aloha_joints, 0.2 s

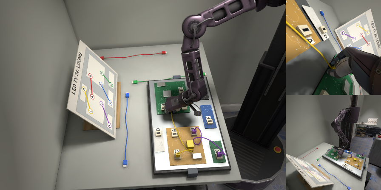R joints 65 48 -125 84 33 -65 120, 412 -382 61, -22 -19 -96, 65 -76 0, 8, tips 12 25 105, 13 54 106, 6 36 63, -8 34 56, -18 33 50. Torso joints 871. Base. Camera 1019 -71 1040, -50 -38 -78, -55 83 -6
[1.131, 0.845, -2.188, 1.458, 0.577, -1.133, 2.090, 0.10, 0.012, 0.025, 0.105, 0.013, 0.054, 0.106, 0.006, 0.036, 0.063, -0.008, 0.034, 0.056, -0.018, 0.033, 0.050, 0.871, 0.000, 0.000, 0.000]

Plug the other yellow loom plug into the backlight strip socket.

[1.128, 0.844, -2.189, 1.454, 0.575, -1.131, 2.092, 0.00, 0.012, 0.031, 0.105, 0.013, 0.048, 0.106, 0.006, 0.036, 0.063, -0.008, 0.034, 0.056, -0.018, 0.033, 0.050, 0.870, 0.000, 0.000, 0.000]
